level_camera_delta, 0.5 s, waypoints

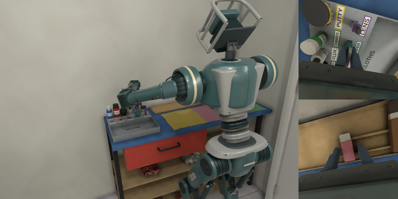R 410 658 1565, -10 94 33, 95 -1 31, 47. L -122 619 1295, 0 100 0, 31 0 -95, 11. Base. Camera 685, -2 37 93, 100 6 0

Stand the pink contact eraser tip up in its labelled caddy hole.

R500500500500500500492 L500500500500500500521 B500500500
